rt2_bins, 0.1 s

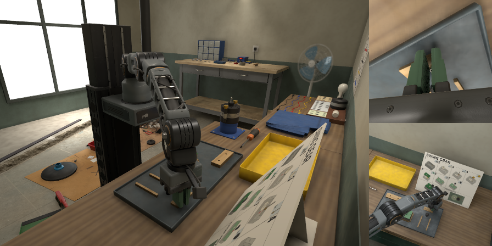R 627 -283 37, 1 -1 -100, -23 -97 0, 8. Base. Camera 932 -618 432, -62 69 -37, 74 67 2

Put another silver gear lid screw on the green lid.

0 124 132 135 128 128 130 254 128 128 128
